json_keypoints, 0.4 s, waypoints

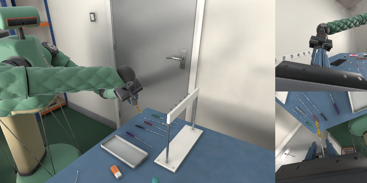R 730 -359 204, 12 59 -80, -85 -36 -39, 30. L 696 -321 243, 19 -89 42, -85 -36 -39, 0. Camera 757 -1181 636, 0 90 -43, 100 -1 -2
{"right": {"points": [716.4, -429.7, 299.6, 751.6, -349.9, 213.4, 708.8, -368.1, 193.8]}, "left": {"points": [672.8, -214.0, 192.4, 687.1, -324.3, 238.6, 704.4, -316.9, 246.5]}}

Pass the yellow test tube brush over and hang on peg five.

{"right": {"points": [696.6, -473.1, 348.8, 732.0, -393.4, 262.5, 689.2, -411.6, 242.9]}, "left": {"points": [673.2, -208.4, 187.6, 691.4, -318.8, 232.2, 708.4, -311.2, 239.5]}}
